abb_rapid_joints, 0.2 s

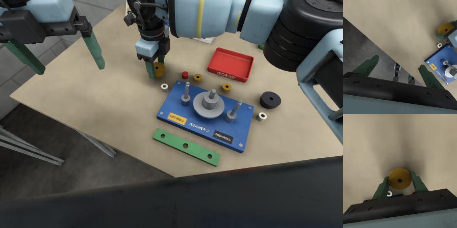R joints 123 5 -95 63 -87 87 0, 598 -9 32, -1 -1 -100, 85 -53 0, 56. L joints 140 39 -88 108 -72 98 -110, 469 165 185, 0 0 -100, 0 -100 0, 110. Torso joints 340. Camera 203 -8 404, 50 -6 -86, -13 -99 0
T_ROB_R: MoveAbsJ [123.1,4.7,-94.8,62.5,-86.5,87.3,-0.4], vmax, fine, tool0;
T_ROB_R: g_MoveTo 55.5;
T_ROB_L: MoveAbsJ [140.0,39.2,-88.1,107.6,-72.3,98.4,-110.0], vmax, fine, tool0;
T_ROB_L: g_MoveTo 110.0;
Set_torso [340.0];

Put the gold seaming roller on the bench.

T_ROB_R: MoveAbsJ [122.3,4.5,-95.2,62.1,-87.3,86.3,-0.7], vmax, fine, tool0;
T_ROB_R: g_MoveTo 43.5;
T_ROB_L: MoveAbsJ [140.0,39.2,-88.1,107.6,-72.3,98.3,-110.0], vmax, fine, tool0;
